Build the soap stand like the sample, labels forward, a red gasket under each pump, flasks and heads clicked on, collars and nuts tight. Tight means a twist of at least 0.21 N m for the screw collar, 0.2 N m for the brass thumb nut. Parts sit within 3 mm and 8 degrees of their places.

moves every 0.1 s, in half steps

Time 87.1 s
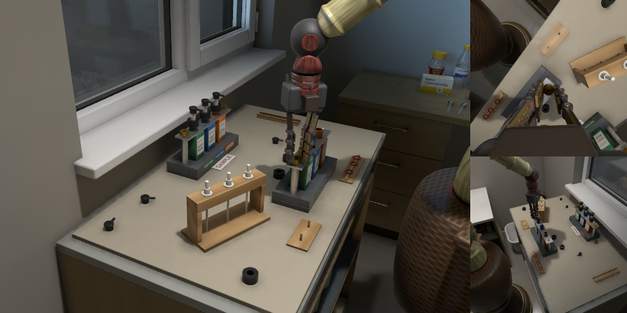C528 R542624490500600500404500472023e625494480

R502496499501524502500
R502496499501550502500
R502496499500582500500
R503496501500604500500
R504496501501616502500
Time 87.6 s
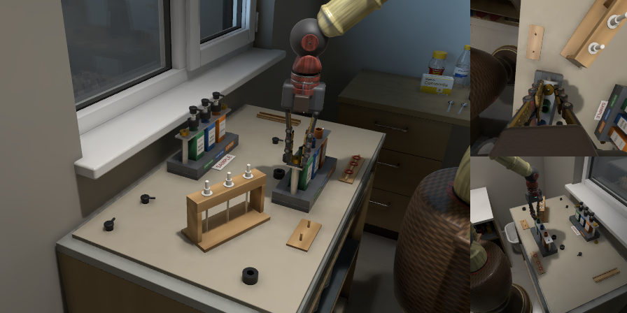C528 R541624490500600500406500533023e625494480

R504496501501618502500
R504496501500618500500
R504496501500618500500
R506496498500620500500
R506496498500620500500
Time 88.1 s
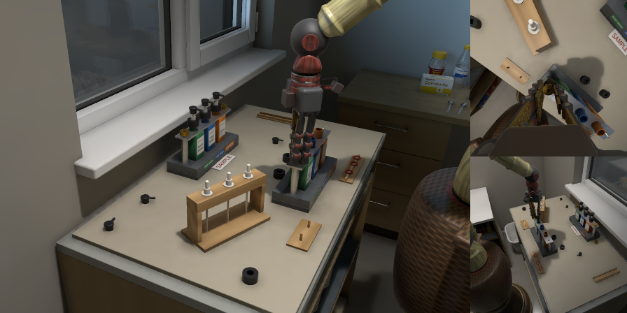C528 R541625491499600500472500596023e626494480

R506496498500618500500
R506496498500618500500
R507496496500618500500
R507496496500620500500
R507496496499620498500
